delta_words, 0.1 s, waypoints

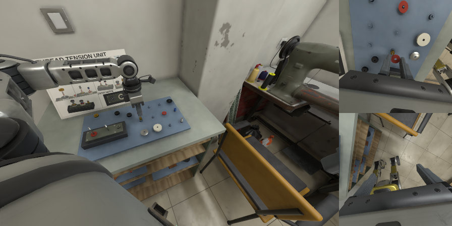R 287 164 33, 0 100 0, 87 0 -50, 110. L -141 367 382, 0 100 1, 38 0 -93, 24. Base. Head 30 45. Camera 460, 0 71 71, 100 0 0

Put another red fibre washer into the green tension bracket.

R right 0 L left 42 up 11 near 26 tipaway 0 close 12 B500500500 E499500
